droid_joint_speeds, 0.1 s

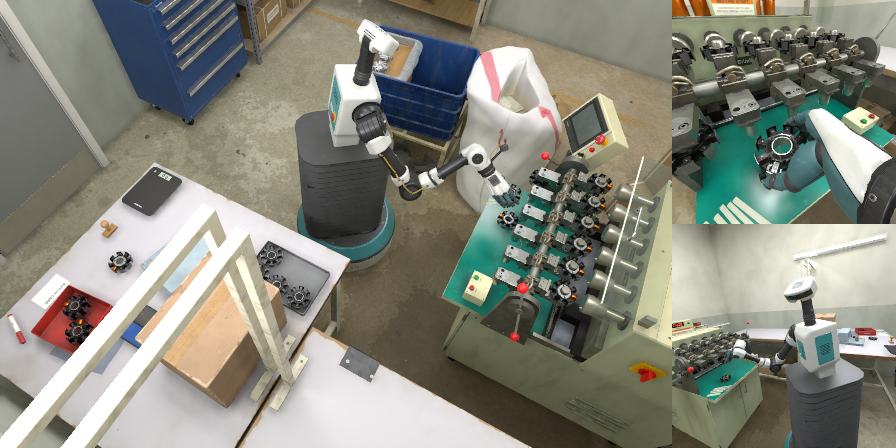R joints 34 20 103 -18 -88 89, 589 -441 893, 62 -2 -79, 7 -99 8, 82, tips 15 3 125, 21 101 125, 4 97 125, -12 94 121, -28 95 107. Torso joints 222. Base. Camera -300 -1430 2469, 9 52 -85, 99 -17 0

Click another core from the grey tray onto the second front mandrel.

[-0.02, -0.05, -0.46, -0.07, 0.45, 0.16, 0.30, 0.000, 0.000, 0.000, 0.000, 0.000, 0.000, 0.000, 0.000, 0.000, 0.000, 0.000, 0.000, 0.000, 0.000, 0.000, 0.000, 0.000, 0.000, 0.00]
